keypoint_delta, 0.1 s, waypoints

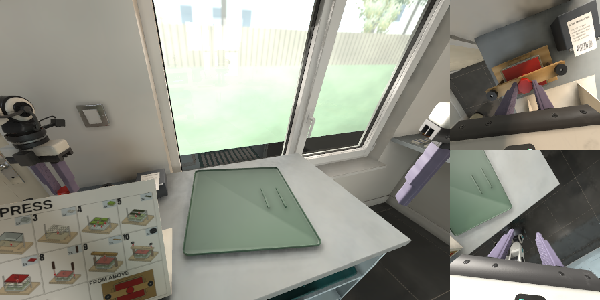R 364 222 189, -1 100 0, 86 1 -50, 60. L -515 363 372, 0 100 0, 100 0 9, 41. Base. Camera 527, 0 50 86, 100 0 0

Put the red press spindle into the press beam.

R500500501 L500501501476500460524500539 B500500500
